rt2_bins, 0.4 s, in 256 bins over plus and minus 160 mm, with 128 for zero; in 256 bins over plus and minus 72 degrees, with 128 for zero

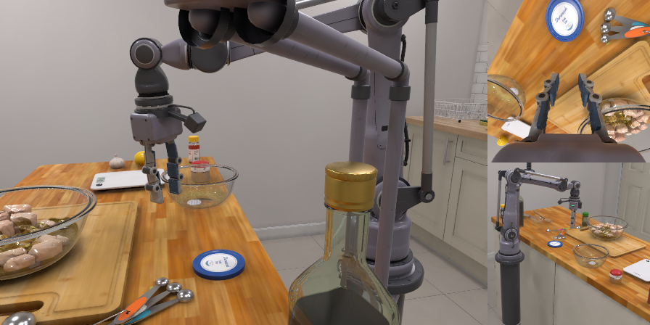R 334 214 138, -1 -9 -100, 0 100 -9, 36. Camera -135 676 352, 53 -81 -25, -84 -54 0

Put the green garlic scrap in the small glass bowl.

0 97 185 87 134 127 138 168
